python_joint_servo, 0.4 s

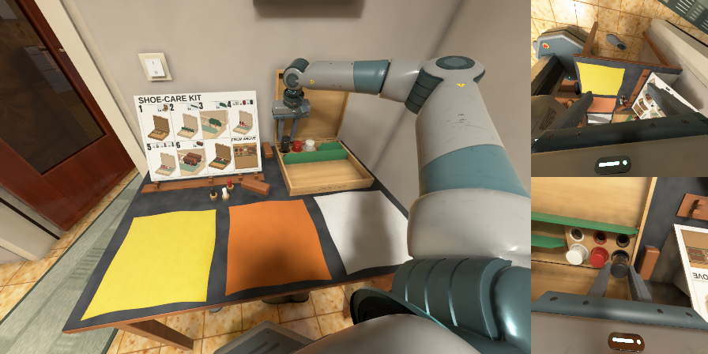R joints 115 52 -113 92 -87 78 -124, 694 -404 87, 25 -8 -97, 30 95 0, 39. L joints 116 60 -86 87 128 -99 -50, 566 337 282, 1 -50 -87, 100 2 0, 128. Torso joints 467. Head -26 41. Camera 131 -37 459, 67 -33 -66, -43 -90 0
right.servo_j([2.008, 0.905, -1.979, 1.603, -1.526, 1.355, -2.168])
right.gripper.move(0.039)
left.servo_j([2.024, 1.040, -1.502, 1.523, 2.239, -1.722, -0.873])
left.gripper.move(0.128)
torso.move(0.467)
head.move(-0.450, 0.721)

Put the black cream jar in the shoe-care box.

right.servo_j([2.002, 0.908, -1.981, 1.608, -1.533, 1.348, -2.164])
right.gripper.move(0.025)
